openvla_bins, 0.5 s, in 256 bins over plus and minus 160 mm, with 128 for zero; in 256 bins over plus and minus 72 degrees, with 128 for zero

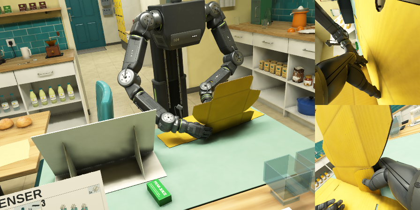R 237 106 1200, 78 5 63, 58 32 -75, 2, tips 13 34 103, 15 49 105, 3 46 102, -10 43 100, -23 48 91. L 289 81 1331, 57 73 -38, 76 -29 59, 80, tips 12 7 104, 18 -86 105, 3 -86 105, -10 -86 102, -23 -84 88. Base. Camera 636, -11 -92 -39

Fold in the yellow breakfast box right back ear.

128 127 129 128 128 128 0 131 136 120 128 126 126 128 127 126 129 126 128 128 128 128 128 127 129 128 128 128 251 128 128 128 128 130 128 128 128 128 128 128 128 128 128 128 115 192 119
